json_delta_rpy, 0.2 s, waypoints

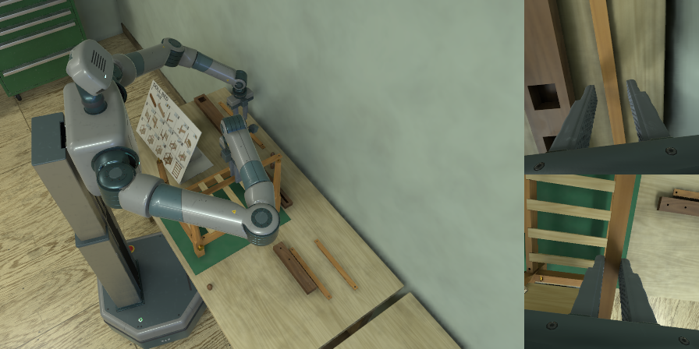R 448 -138 1163, 0 -1 -100, 28 -96 1, 19. L 628 470 803, 0 0 -100, 94 34 0, 40. Base. Camera 233 -1068 2448, 19 57 -80, 95 -30 2

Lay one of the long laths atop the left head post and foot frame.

{"right": {"position": {"x": 0.0, "y": 0.0, "z": -6.0}, "rotation": {"roll": 0.1, "pitch": -0.1, "yaw": -0.1}, "grip": 0.00}, "left": {"position": {"x": 0.7, "y": -0.2, "z": -0.4}}, "base": {"forward": 0.2, "left": 0.4, "turn_left": 0.0}}
